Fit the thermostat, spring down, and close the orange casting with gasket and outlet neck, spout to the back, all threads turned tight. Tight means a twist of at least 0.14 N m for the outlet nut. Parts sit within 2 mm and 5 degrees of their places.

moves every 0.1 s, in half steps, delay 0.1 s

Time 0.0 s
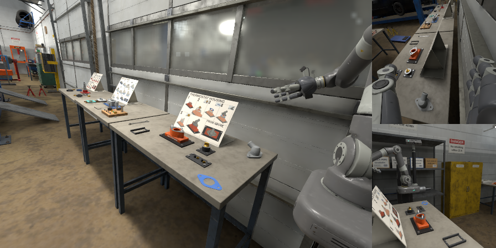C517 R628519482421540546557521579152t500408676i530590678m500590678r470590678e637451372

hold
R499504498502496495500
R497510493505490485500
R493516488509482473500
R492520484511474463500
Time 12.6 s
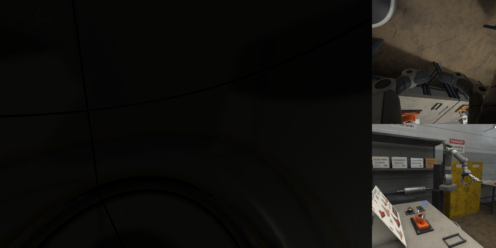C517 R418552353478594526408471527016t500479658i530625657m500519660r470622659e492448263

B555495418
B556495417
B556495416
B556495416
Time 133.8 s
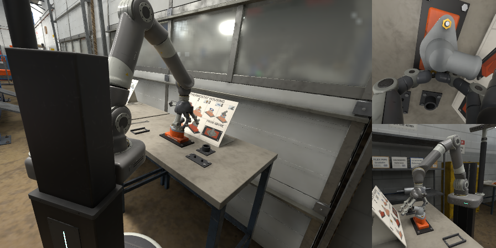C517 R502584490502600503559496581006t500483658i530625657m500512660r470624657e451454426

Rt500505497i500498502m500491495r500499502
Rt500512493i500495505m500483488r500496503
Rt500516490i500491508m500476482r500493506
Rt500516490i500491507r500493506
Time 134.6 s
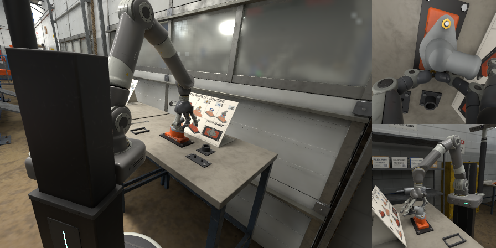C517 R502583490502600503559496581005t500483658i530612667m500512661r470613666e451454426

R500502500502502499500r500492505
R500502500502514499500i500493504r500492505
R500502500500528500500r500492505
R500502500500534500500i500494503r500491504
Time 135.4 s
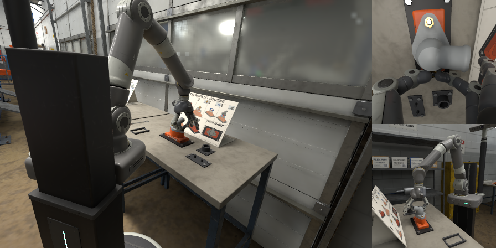C517 R502583490503600503582496558005t500483658i530599675m500512661r470597675e450454427

R500502500500536500500i500497501
R500502500500536500500
R500502500500534500500
R500502500500522500500
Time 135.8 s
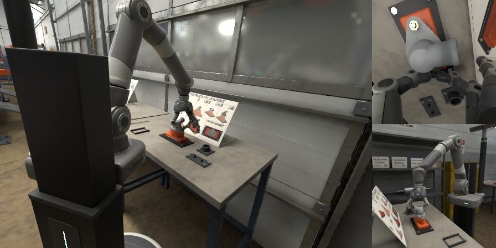C517 R502583489504600502594496535006t500483659i530595676m500513661r470594676e449454428

hold
hold
Rt500513492m500479486
Rt500505497m500492496
Rt500499500m500501500
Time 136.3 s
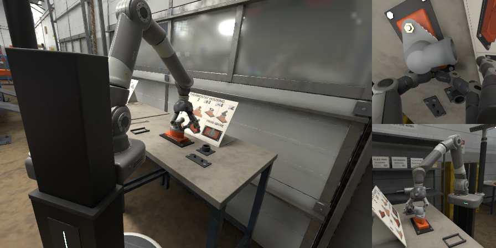C517 R502583490504600501596496529006t500483659i530595676m500513662r470594676e449455428

Rt500498500m500502500
Rt500496500m500504500
Rt500495500m500505500
Ri500514492m500507500r500514493
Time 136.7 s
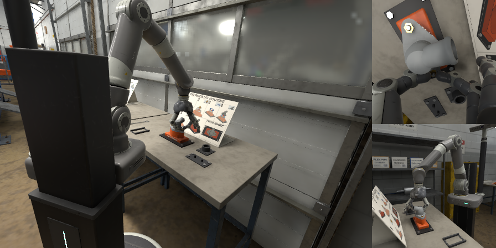C517 R502584489504600501596496529011t500481659i530595676m500515661r470594676e449455428

Rt500498499i500517491m500504499r500520489
Ri500517490
Ri500515490r500516489
Ri500513490r500512491
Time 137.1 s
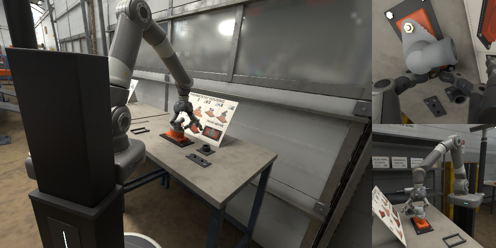C517 R502584489504600501596496529018t500478658i530612667m500520661r470612666e449455428

Ri500510492r500510492
Ri500506495r500506495
hold
hold
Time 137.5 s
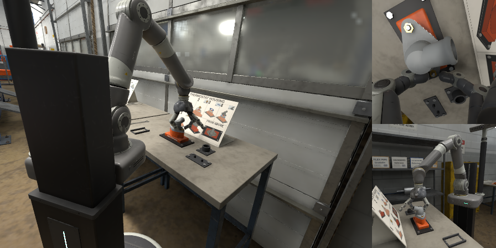C517 R502584489504600501596496529018t500478658i530623658m500520661r470623658e449455428

R503496497498496501500
R505494496498488501500
R508494493499478503500
R509496490500472504500
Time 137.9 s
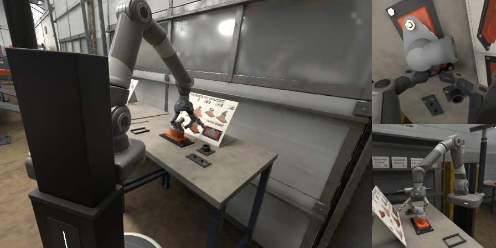C517 R503583489503600501594497535018t500478658i530624657m500520661r470624657e449455428

R511496489500470504500
R512496491497472503500
R508498493497478503500
R505500496499486503500
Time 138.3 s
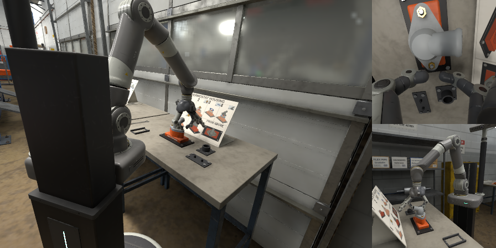C517 R505582487500600500584500554018t500478658i530624657m500520661r470624657e451455427

R503498497500492500500
hold
hold
hold
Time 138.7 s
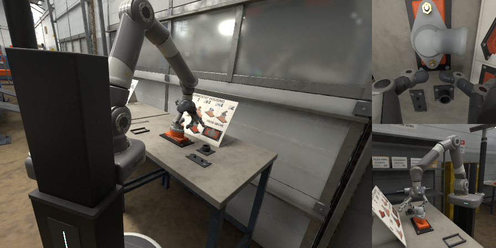C517 R505582486500600500581500559018t500478658i530624657m500520661r470624657e452455427

R500480500t500492500m500508499
R500458500t500485502m500515500
R498436501m500514500
R496424501502498499500t500490501
